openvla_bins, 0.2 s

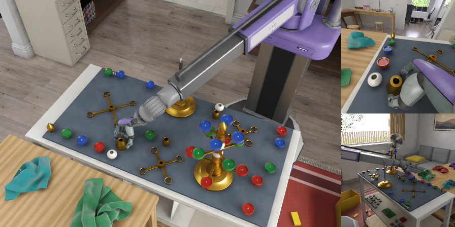R -199 118 1398, -22 91 34, -78 -38 50, 30, tips 15 15 122, 16 84 123, 7 36 87, -9 31 78, -18 32 70. Base. Camera 1163, 0 -65 -76

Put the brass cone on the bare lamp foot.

128 128 128 128 128 128 24 130 149 123 130 106 126 128 126 125 128 127 125 128 127 125 128 128 128
